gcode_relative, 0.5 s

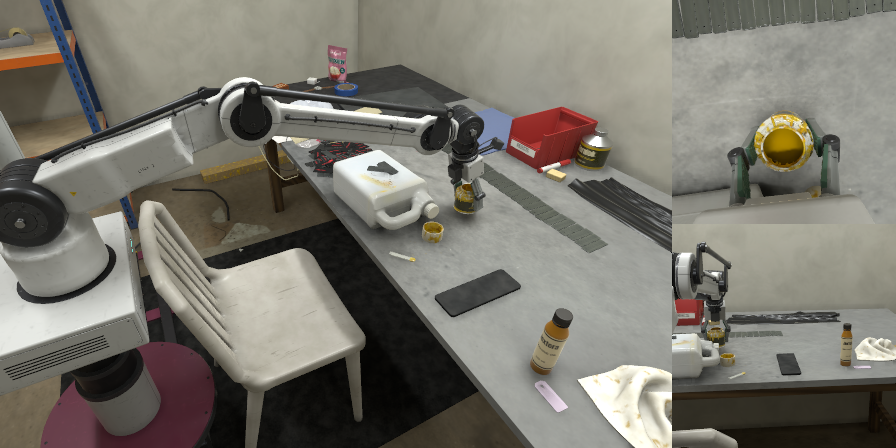R 1020 -132 49, 27 1 -96, 4 -100 0, 64. Base. Camera 273 -856 713, 34 72 -60, 90 -44 -2

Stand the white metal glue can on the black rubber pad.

G91 G1 X-42.7 Y-66.0 Z2.8 A0.4 B-0.1 C-0.8 S52.9
